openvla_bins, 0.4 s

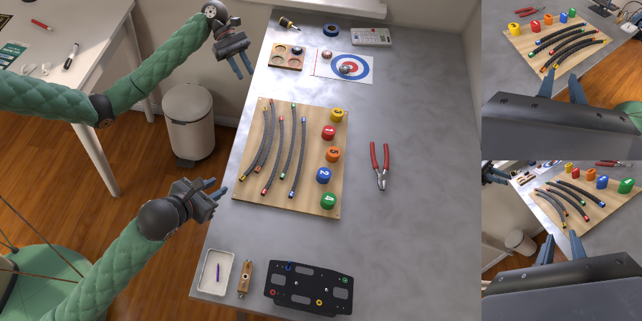R -60 67 985, 55 -28 79, 76 56 -33, 29. L 14 -276 1221, 47 88 -2, -86 45 -24, 28. Camera 935, 1 -58 -82

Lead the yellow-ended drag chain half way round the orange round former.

146 115 162 112 135 146 66 160 154 139 136 143 176 64
